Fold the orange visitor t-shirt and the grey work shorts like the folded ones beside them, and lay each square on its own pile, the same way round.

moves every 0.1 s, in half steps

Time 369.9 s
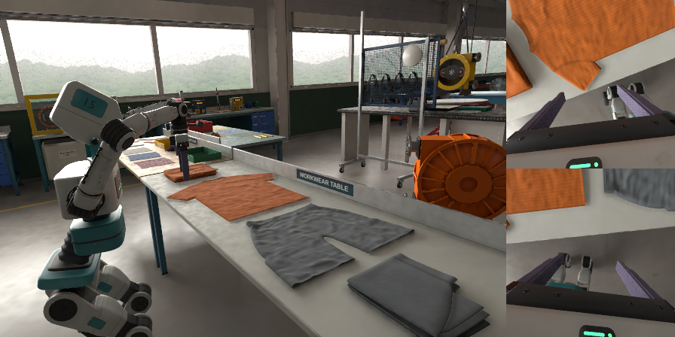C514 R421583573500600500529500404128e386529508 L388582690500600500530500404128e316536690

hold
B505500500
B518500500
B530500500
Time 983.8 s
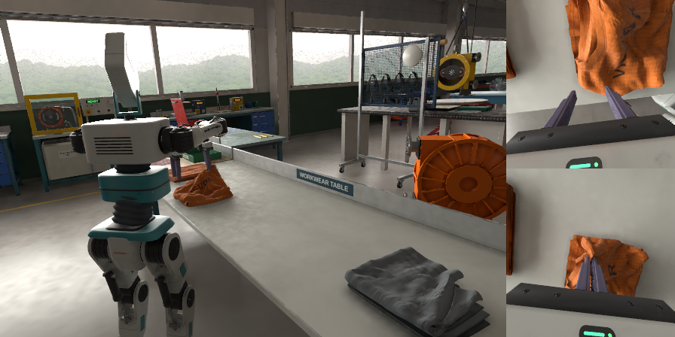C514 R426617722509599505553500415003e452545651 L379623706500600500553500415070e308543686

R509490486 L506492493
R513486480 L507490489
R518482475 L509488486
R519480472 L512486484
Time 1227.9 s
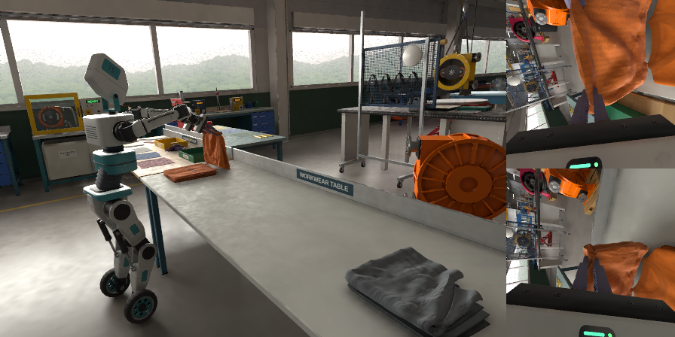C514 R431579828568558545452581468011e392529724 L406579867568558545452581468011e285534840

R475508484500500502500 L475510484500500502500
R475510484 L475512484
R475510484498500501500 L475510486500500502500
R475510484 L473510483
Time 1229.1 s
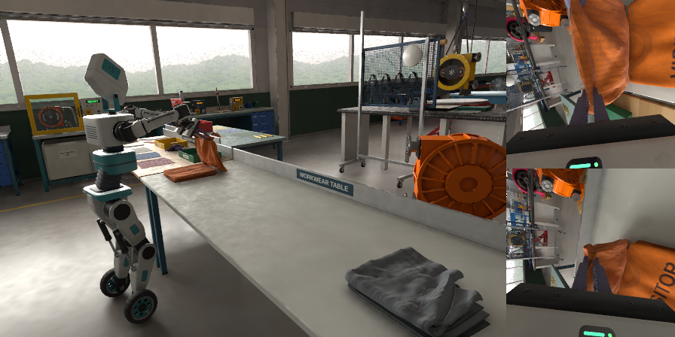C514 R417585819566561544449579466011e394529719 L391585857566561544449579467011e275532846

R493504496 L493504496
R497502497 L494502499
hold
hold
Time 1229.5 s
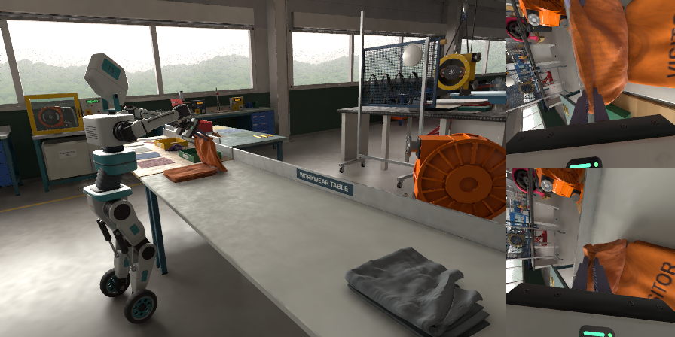C514 R416586818566561543449579466011e394529719 L390586857566561544449579467011e274532846

hold
L500500500500500500500
hold
hold
L500498500500500500500
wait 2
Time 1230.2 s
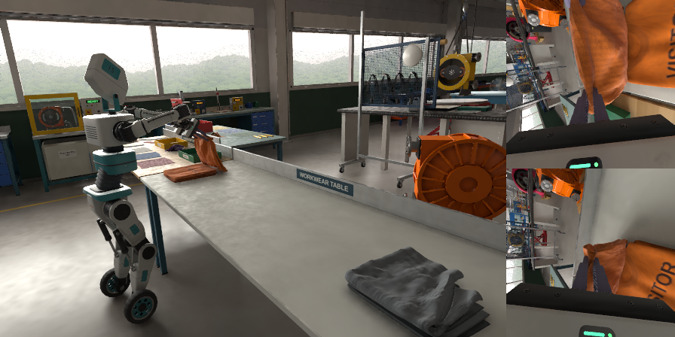C514 R416586818566561543449579466011e394529719 L390586857566561544449579466011e274532846

L500500500
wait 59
R498500500
R497500497 L498500500
R495502497 L495502497
R495502495 L493504496
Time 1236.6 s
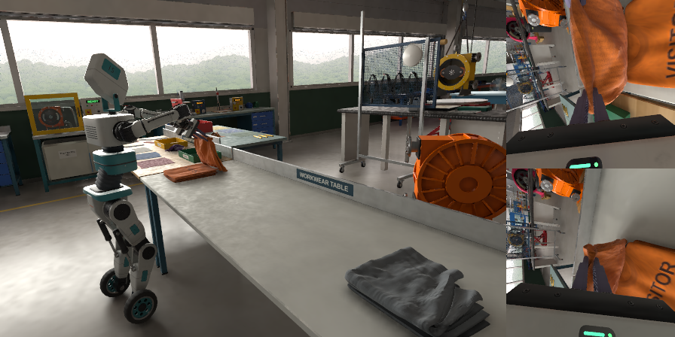C514 R415586818566561543449579466011e394529719 L390586856566561544449579466011e274533846

R493504494500500502500 L491506496
R491506494 L489506493500500502500
R487508493e498494500 L488506491
R486510491 L488506491
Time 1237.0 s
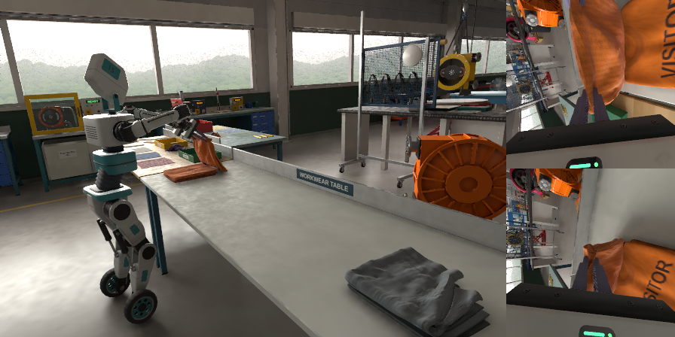C514 R413588816565562543448578466011e395529718 L388588855565562544448579466011e273533847

R484510490 L484510490
R482512488500502502500 L482512490
R480514487 L482514488498500501500
R478514487 L480514487
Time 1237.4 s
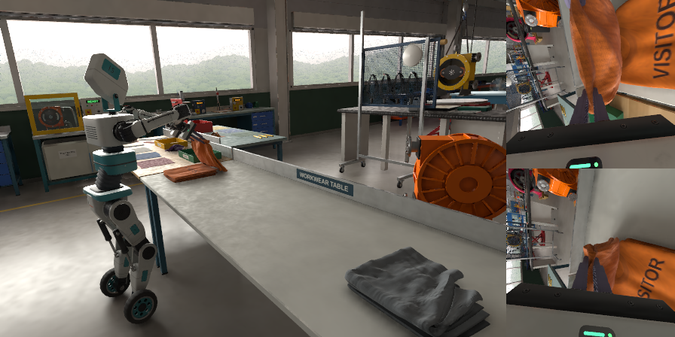C514 R409590814565563543448578466011e395529718 L384590852565562543448578465011e270534848

R479516485 L477514486
R477516484498500501500 L475516484500502502500
R475518484 L475518482
R471520483500500502500 L473520483500500502500e486498505
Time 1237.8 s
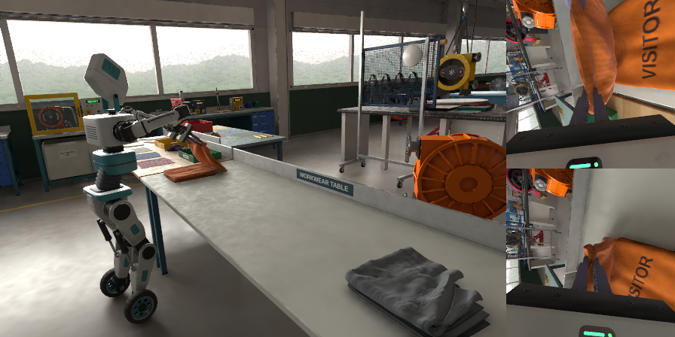C514 R404594810565564542447577465011e395530718 L379594849565563542447577465011e268535849

R471522483 L473522483
R473522483500502502500 L473522483498500501500
R473522483 L473522483
R473522483 L473522483
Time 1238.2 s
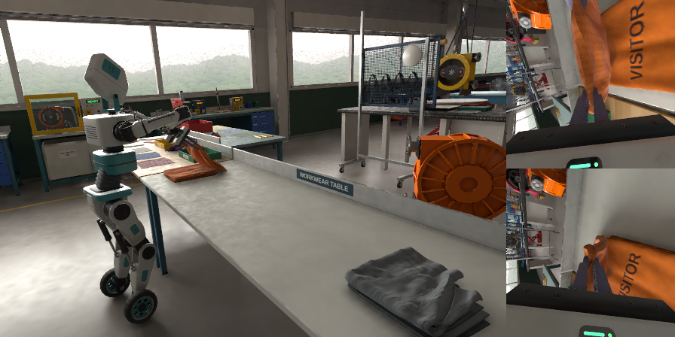C514 R398599807564564542446577465011e395532719 L373599845564564542446576464011e265536850

R473522483 L474522481
R474522481 L473522483
R473524483 L473524485
R475524484 L475524484
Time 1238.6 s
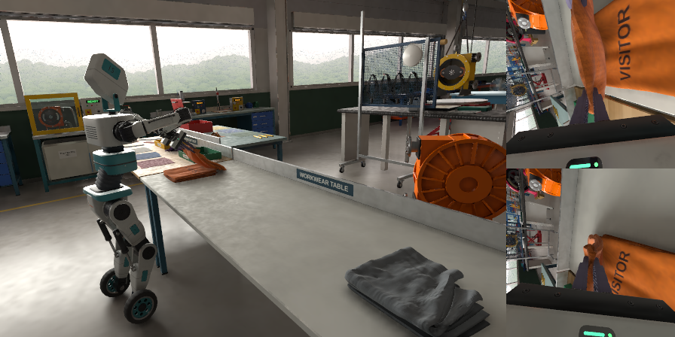C514 R392604803564564542446577465011e395534721 L367604842564564542446576464011e262539852

R475524484 L475524482
R475524484 L475524484
R473524483e494506515 L475524486
R473524483 L475524486
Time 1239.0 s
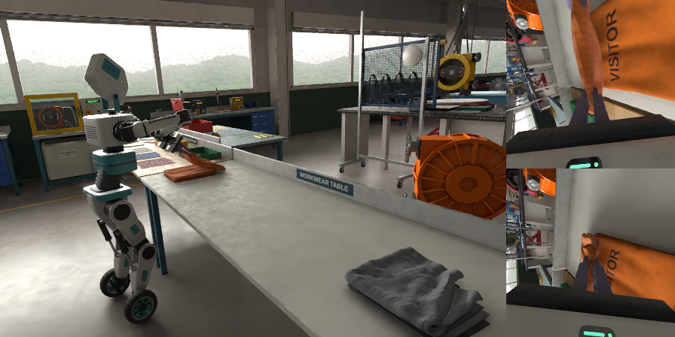C514 R387609799564564542446577465011e394537724 L361609838564564542446576464011e261542853

R475524484 L475526484500502502500
R475526484 L475528484e496512501
R475526484 L475526484e498508501
R475526484 L475524484
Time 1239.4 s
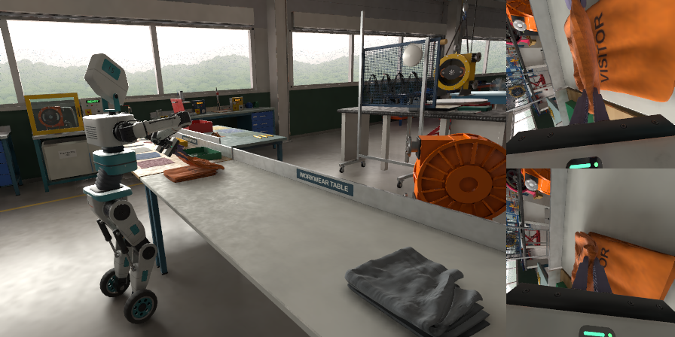C514 R381615796564564542446577465011e393540727 L356615834564565541446576465011e260545853

R475526484 L475524486
R475526484 L475528484
R475526484 L477526484502500499500
R477526486 L477526484
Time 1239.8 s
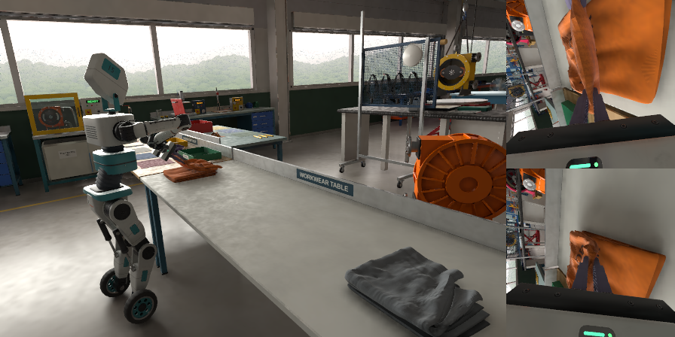C514 R376621792564564542446577465011e391545731 L351620831564564541446576465011e259549853

R477524486500502498500 L477526486
R477524484 L478524487500500498500
R480522487502500499500 L480522487
R482520488 L482520488
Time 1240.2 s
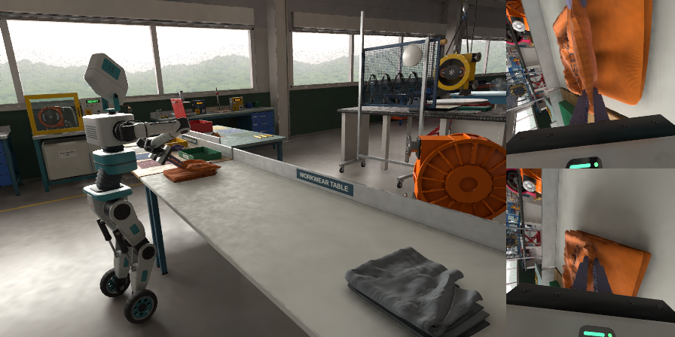C514 R371626789565563542447578466011e389550735 L346626828565563542447577465011e258554853

R484520488e486512517 L484518490502502499500
R484518490e483506521 L486518491
R485514492500500498500e487500520 L487516493
R489514493e485498519 L490512491
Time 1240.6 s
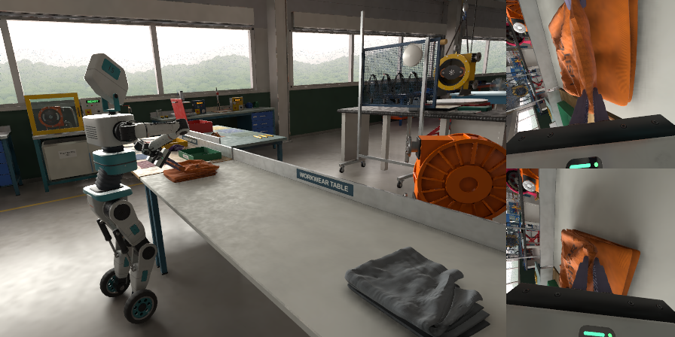C514 R367630787566562542447578466011e386552739 L343630826566562542447578466011e257558853

R491512494 L489512493
R491510494 L491510494
R493508494 L493508496500500498500
R495506497 L495508497
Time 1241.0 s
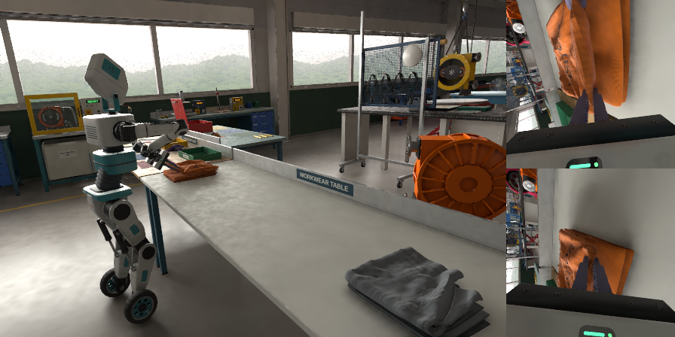C514 R366632786566562543448578467011e385553741 L341632825566562542448578466011e257560853

R497504497 L497506497
R499502498 L497502497
R498502500
hold
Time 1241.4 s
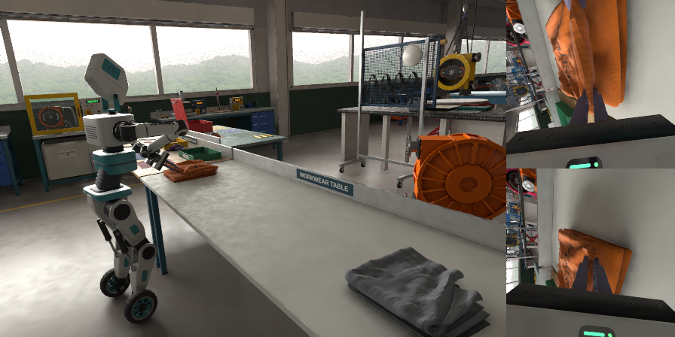C514 R365633786566562542448578467011e384554741 L340633824566562542448578467011e257561853

hold
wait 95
R500500498500502500510 L500500500500500500510
R499500498500502500508 L500500500500500500509
L498500500
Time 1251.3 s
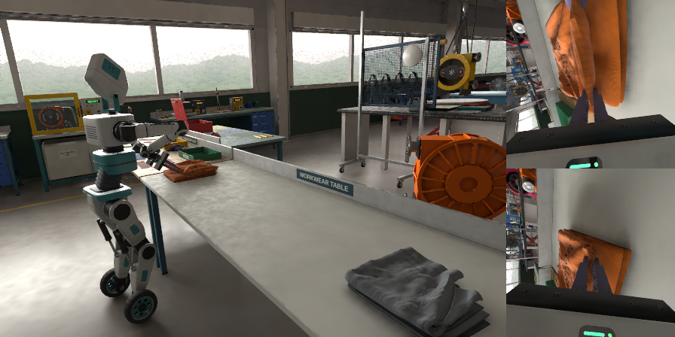C514 R365633785566562542447578467011e384554741 L340633824566562542448578466011e257561853

hold
hold
L500500500500500500497
hold
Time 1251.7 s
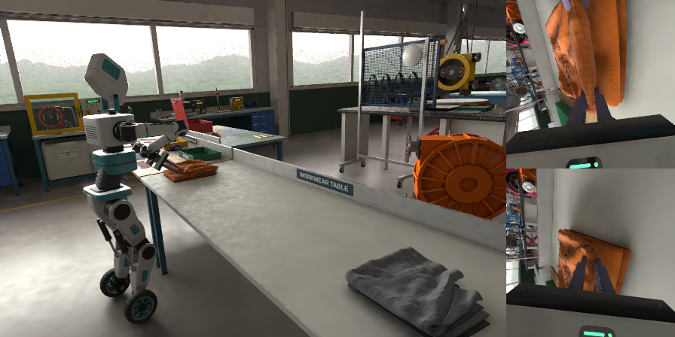C514 R365633785566562542447578467020e384554741 L340633824566562542448578466018e257561853

hold
R498500500500500500512 L500500500500500500514
R497498497e494492507 L496500499
R493496496500500500518e491484512 L493498496500500500520
R491494496e486484515 L489496493
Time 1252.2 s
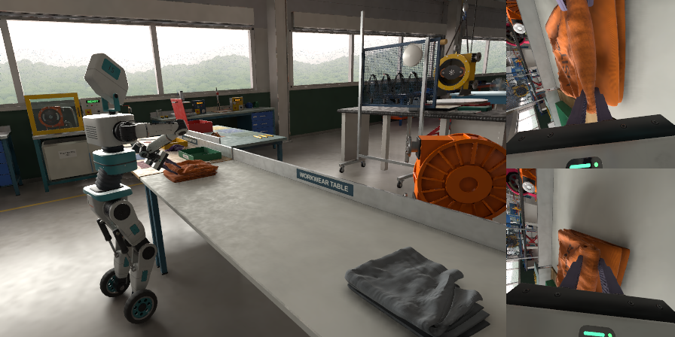C514 R364632785566562542447578467038e383553743 L339632824566562542448578466019e256561853

R489494493e489486514 L487494493
R490496491e491486512 L489494493500500502500
R490494491500500502500e494486509 L489492493
R484490490497500503500e495486505 L484490490497500503500e502484500
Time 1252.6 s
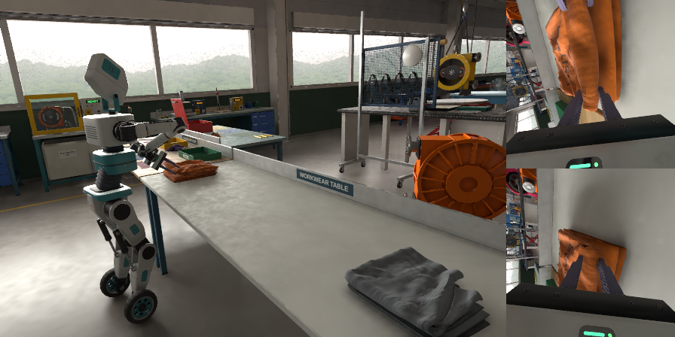C514 R362631783566563542447578467038e381549745 L337631822566563542447578466038e256560853

R477486486495500505500e497486503 L478488487496500507500e500482502
R475482484494500509500e495472505 L477482484496500509500e497482503
R477478484493500511500e496458501 L478478487493498511500
R486474491491500514500e512456482 L485476492491498514500
